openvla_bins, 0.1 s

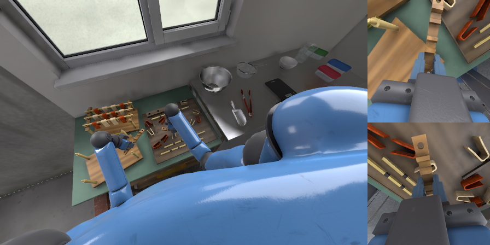R -67 47 827, -2 48 87, 11 -87 48, 20. L -320 130 733, 13 26 96, 91 34 -22, 20. Base. Camera 827, 0 -51 -86

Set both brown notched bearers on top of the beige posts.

110 129 122 128 133 141 0 115 136 119 128 119 117 1 128 128 128
